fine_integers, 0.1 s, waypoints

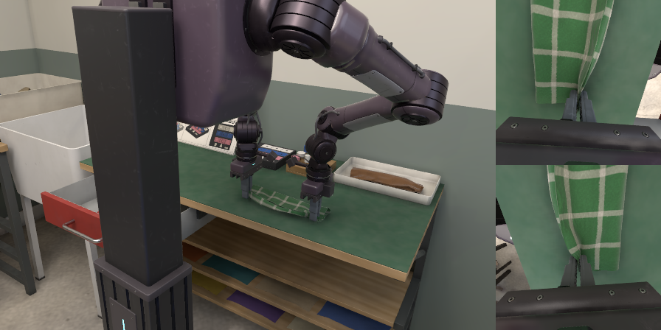R 410 -113 836, 3 1 -100, 100 4 3, 5. L 403 124 835, 3 0 -100, -100 -4 -3, 5. Base. Camera -526 -546 1404, 75 54 -38, 59 -81 2
40990,-11257,83613,21629,22513,462,545,40299,12426,83496,-22517,21616,-415,496,0,0,0

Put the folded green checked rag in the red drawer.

41780,-11366,85644,21613,22401,568,413,41034,12549,85580,-22457,21570,-472,664,17,-18,-4
